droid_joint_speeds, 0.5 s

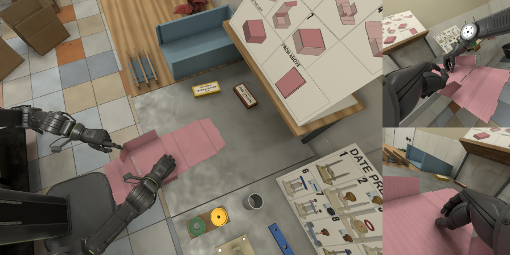R joints 44 17 -40 68 62 -42 -6, 648 -33 841, 11 44 -89, 84 44 32, 13, tips 17 22 106, 18 48 105, 4 48 105, -11 52 104, -23 50 91. L joints 12 24 -27 128 23 -66 29, 464 49 900, 23 -39 -89, -89 28 -35, 0, tips 27 -68 78, 11 -100 97, 5 -34 54, -9 -32 50, -18 -31 45. Torso joints 688. Base. Camera 704 -270 1641, 11 39 -92, 95 -31 -2

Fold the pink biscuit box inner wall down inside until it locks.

[-0.01, 0.02, 0.00, 0.05, -0.03, -0.01, 0.04, 0.83, -0.002, 0.024, -0.001, 0.000, 0.000, 0.000, 0.000, 0.000, 0.000, 0.002, -0.008, -0.004, 0.000, 0.000, 0.000, -0.01, 0.00, 0.00, 0.03, -0.01, -0.01, 0.01, 1.00, 0.000, 0.000, 0.000, 0.000, 0.000, 0.000, 0.000, 0.000, 0.000, 0.000, 0.000, 0.000, 0.000, 0.000, 0.000, -0.001, 0.183, 0.010, -0.001]
